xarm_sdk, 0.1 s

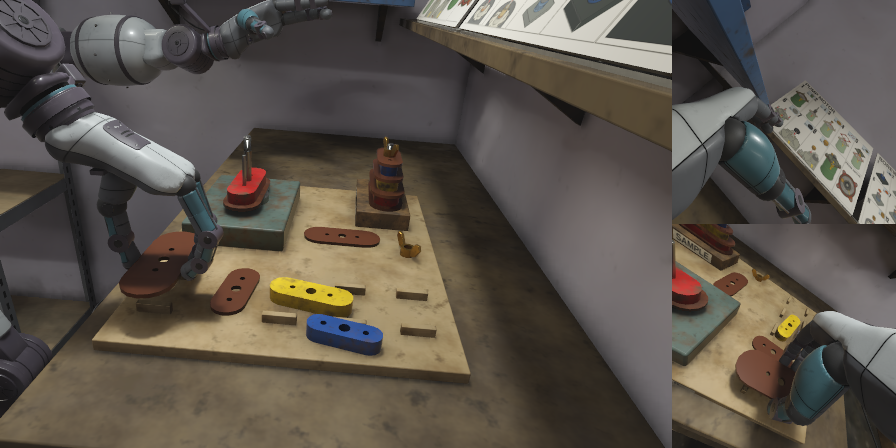R 447 -75 73, 3 0 -100, 100 0 3, 53, tips 22 21 153, 29 94 155, 5 94 155. L 534 388 321, 73 -68 8, -62 -71 -34, 119, tips 21 13 152, 30 -130 154, 6 -130 154. Camera 651 -528 350, -1 90 -43, 100 5 7
right.set_servo_cartesian([447.1, -74.9, 72.9, 178.2, -0.1, 90.0])
right.set_gripper_position(376)
right.move_thumb(21.6, 20.9, 153.4)
right.move_index(29.3, 93.6, 154.7)
right.move_middle(5.3, 94.1, 154.7)
left.set_servo_cartesian([534.0, 388.2, 321.1, -76.7, -69.3, -145.4])
left.set_gripper_position(850)
left.move_thumb(21.4, 13.5, 151.9)
left.move_index(29.9, -129.6, 153.6)
left.move_middle(5.8, -130.1, 154.5)

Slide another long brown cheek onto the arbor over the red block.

right.set_servo_cartesian([448.3, -68.3, 86.9, 178.2, 0.0, 90.0])
right.set_gripper_position(270)
right.move_thumb(22.6, 37.9, 150.5)
right.move_index(29.3, 83.6, 152.7)
right.move_middle(6.3, 88.1, 152.7)
left.set_servo_cartesian([534.0, 388.3, 321.2, -76.7, -69.3, -145.4])
